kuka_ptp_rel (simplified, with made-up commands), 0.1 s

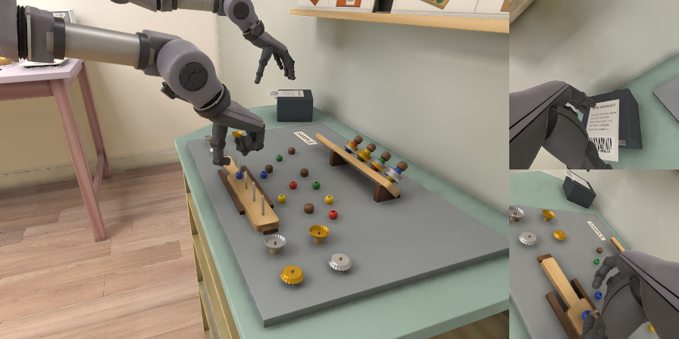R joints -23 26 100 36 -40 -19, 339 -382 60, 0 -1 -100, 96 29 0, 24, tips 15 19 109, 23 73 110, 5 43 72, -11 40 63, -27 38 57. L joints 31 -18 51 156 48 -165, 622 -26 130, 0 0 -100, -100 0 0, 96, tips 15 12 123, 26 -105 124, 5 -106 125, -16 -106 122, -40 -102 103. Torso joints 649. Base. Camera 97 -961 351, 39 81 -45, 90 -44 -2

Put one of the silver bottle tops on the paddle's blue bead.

R: PTP_REL {A1 0.59, A2 -3.67, A3 0.76, A4 -3.29, A5 -1.64, A6 -0.37}
R: GRIP(26.1)
R: SET_thumb({thumb_x 0.0, thumb_y 1.6, thumb_z -1.2})
L: PTP_REL {A1 0.08, A2 -0.04, A3 -0.14, A4 -0.05, A5 -0.05, A6 0.09}
